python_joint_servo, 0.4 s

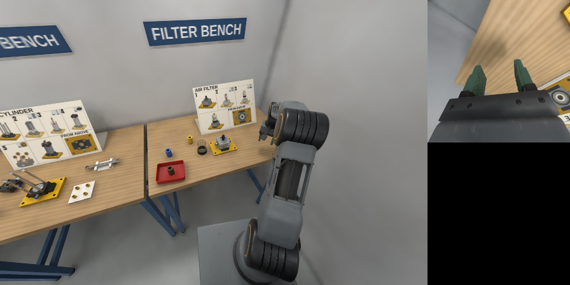R joints 25 35 85 1 60 9, 528 -221 103, 1 1 -100, 57 82 1, 56. Torso joints 530. Camera 19 154 659, 69 -11 -72, -16 -99 0
arm.servo_j([0.444, 0.610, 1.491, 0.010, 1.039, 0.153])
arm.gripper.move(0.056)
torso.move(0.530)

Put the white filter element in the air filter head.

arm.servo_j([0.604, 0.864, 1.087, 0.000, 1.186, 0.058])
